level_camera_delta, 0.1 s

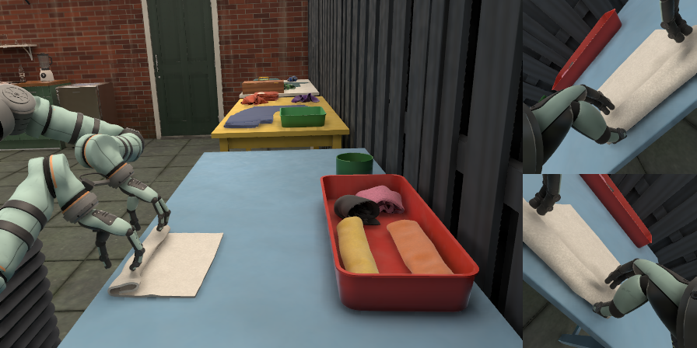R -282 379 714, 0 100 -1, 100 0 -4, 38, tips 13 14 105, 18 64 105, 3 64 105. L -273 378 883, 1 100 0, -100 0 4, 38, tips 12 -14 104, 18 -64 105, 3 -65 105. Base. Camera 425, -1 29 96, 100 4 0

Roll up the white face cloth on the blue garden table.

R494502500500500497499t500500500i500500500m500500500 L493502501500500497501t500500500i500500500m500500500 B500500500
